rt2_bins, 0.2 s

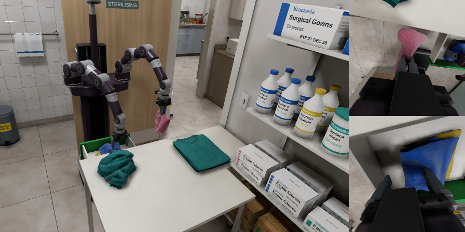R 480 11 760, 0 0 -100, 0 -100 0, 90. L 504 326 980, -1 0 -100, -1 -100 0, 11. Base. Camera 1825 -456 1815, -73 49 -48, 51 86 10

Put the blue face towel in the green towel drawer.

0 127 128 143 128 128 128 0 128 128 128 128 128 128 254 128 128 128
